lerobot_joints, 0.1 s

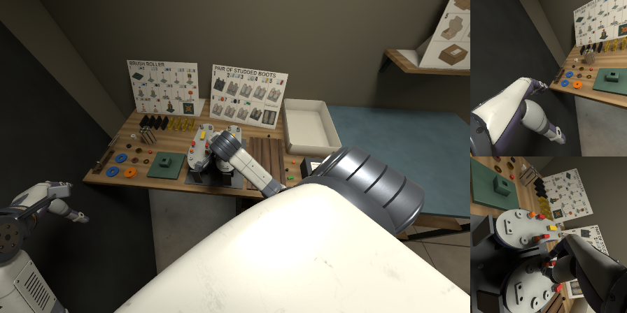R joints 2 14 -11 130 -12 -92 7, 463 -260 139, 6 -32 -94, 100 -3 7, 2, tips 16 35 125, 16 59 126, 7 44 67, -10 42 60, -21 41 54. L joints 19 18 -10 135 12 -102 28, 496 197 253, 18 -9 -98, -98 -8 -18, 96, tips 15 12 123, 21 -106 124, 4 -106 125, -13 -107 122, -28 -104 102. Torso joints 819. Base. Head -40 54. Camera 106 -46 672, 45 -37 -81, -64 -77 0
{"right_j1.pos": 1.6, "right_j2.pos": 14.1, "right_j3.pos": -11.2, "right_j4.pos": 129.9, "right_j5.pos": -12.1, "right_j6.pos": -92.3, "right_j7.pos": 7.3, "right_grip.pos": 2, "right_thumb_x.pos": 15.6, "right_thumb_y.pos": 34.7, "right_thumb_z.pos": 124.6, "right_index_x.pos": 16.2, "right_index_y.pos": 58.7, "right_index_z.pos": 125.7, "right_middle_x.pos": 6.7, "right_middle_y.pos": 44.1, "right_middle_z.pos": 66.7, "right_ring_x.pos": -10.1, "right_ring_y.pos": 41.6, "right_ring_z.pos": 59.5, "right_little_x.pos": -21.4, "right_little_y.pos": 40.7, "right_little_z.pos": 53.6, "left_j1.pos": 18.7, "left_j2.pos": 18.1, "left_j3.pos": -10.0, "left_j4.pos": 134.8, "left_j5.pos": 12.1, "left_j6.pos": -102.0, "left_j7.pos": 27.5, "left_grip.pos": 100, "left_thumb_x.pos": 15.1, "left_thumb_y.pos": 12.0, "left_thumb_z.pos": 123.1, "left_index_x.pos": 21.1, "left_index_y.pos": -105.7, "left_index_z.pos": 124.2, "left_middle_x.pos": 4.0, "left_middle_y.pos": -106.2, "left_middle_z.pos": 125.3, "left_ring_x.pos": -12.5, "left_ring_y.pos": -106.9, "left_ring_z.pos": 121.5, "left_little_x.pos": -28.1, "left_little_y.pos": -104.4, "left_little_z.pos": 102.2, "t1.pos": 818.6, "forward.pos": 0.0, "left.pos": 0.0, "turn_left.pos": 0.0, "pan.pos": -39.5, "tilt.pos": 54.3}

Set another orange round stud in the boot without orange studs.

{"right_j1.pos": 1.3, "right_j2.pos": 14.1, "right_j3.pos": -11.3, "right_j4.pos": 129.6, "right_j5.pos": -12.2, "right_j6.pos": -91.7, "right_j7.pos": 7.5, "right_grip.pos": 0, "right_thumb_x.pos": 16.7, "right_thumb_y.pos": 39.6, "right_thumb_z.pos": 123.1, "right_index_x.pos": 16.8, "right_index_y.pos": 53.6, "right_index_z.pos": 124.4, "right_middle_x.pos": 6.7, "right_middle_y.pos": 44.0, "right_middle_z.pos": 66.7, "right_ring_x.pos": -10.2, "right_ring_y.pos": 41.6, "right_ring_z.pos": 59.7, "right_little_x.pos": -21.1, "right_little_y.pos": 41.0, "right_little_z.pos": 53.2, "left_j1.pos": 18.6, "left_j2.pos": 18.1, "left_j3.pos": -10.1, "left_j4.pos": 134.8, "left_j5.pos": 12.1, "left_j6.pos": -102.0, "left_j7.pos": 27.5, "left_grip.pos": 100, "left_thumb_x.pos": 15.1, "left_thumb_y.pos": 12.0, "left_thumb_z.pos": 123.1, "left_index_x.pos": 21.1, "left_index_y.pos": -105.7, "left_index_z.pos": 124.2, "left_middle_x.pos": 4.0, "left_middle_y.pos": -106.2, "left_middle_z.pos": 125.3, "left_ring_x.pos": -12.5, "left_ring_y.pos": -106.9, "left_ring_z.pos": 121.5, "left_little_x.pos": -28.1, "left_little_y.pos": -104.4, "left_little_z.pos": 102.2, "t1.pos": 818.6, "forward.pos": 0.0, "left.pos": 0.1, "turn_left.pos": 0.0, "pan.pos": -39.5, "tilt.pos": 54.3}
